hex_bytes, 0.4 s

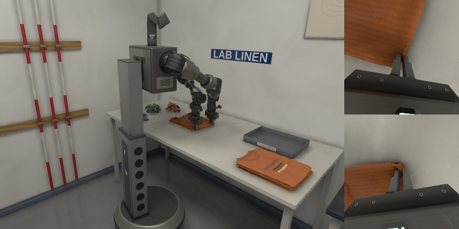R 343 714 1885, 13 92 37, 68 19 -71, 10. L 193 715 1756, 7 95 30, 66 18 -72, 7. Base. Camera 736, 0 32 95, 100 -1 0

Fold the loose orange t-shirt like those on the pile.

7FA7DF8057EF7FA7F7F5C8017DA804802807800F6F800800800
